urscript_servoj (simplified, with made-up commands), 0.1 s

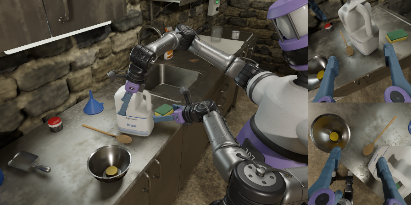R joints 120 40 -108 92 -87 81 64, 585 -248 248, 37 -9 -92, -24 -97 0, 80. L joints 95 3 -95 106 34 -47 72, 423 -219 202, 46 -77 -44, -86 -52 0, 100. Torso joints 273. Camera 634 483 715, -19 -82 -53, -97 23 -1
right: servoj([2.0937, 0.6956, -1.8869, 1.6082, -1.5271, 1.4172, 1.1178])
right: rq_move(52)
left: servoj([1.6555, 0.0460, -1.6586, 1.8543, 0.5972, -0.8192, 1.2595])
left: rq_move(0)
set_torso([0.273])

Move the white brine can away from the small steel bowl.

right: servoj([2.2009, 0.8012, -1.9139, 1.7541, -1.6140, 1.5098, 1.3323])
left: servoj([1.6558, 0.0459, -1.6588, 1.8539, 0.5975, -0.8201, 1.2594])
